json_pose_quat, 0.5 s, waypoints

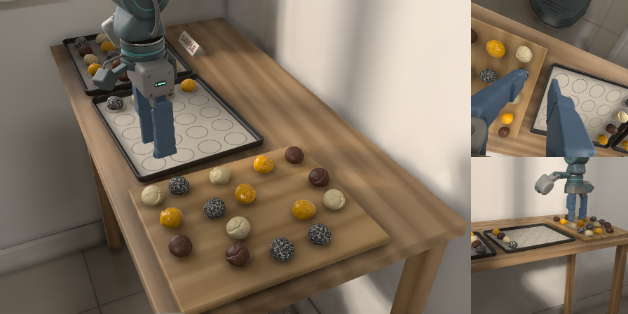R 517 100 89, -1 0 -100, -8 100 0, 43. Camera 353 -584 555, 34 73 -59, 91 -42 0
{"arm": {"position": [0.517, 0.100, 0.089], "rotation": [0.003, 0.038, -0.999, -0.001], "gripper": 0.043}}

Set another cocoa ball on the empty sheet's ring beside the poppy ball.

{"arm": {"position": [0.489, -0.073, 0.069], "rotation": [0.004, 0.038, -0.999, -0.002]}}
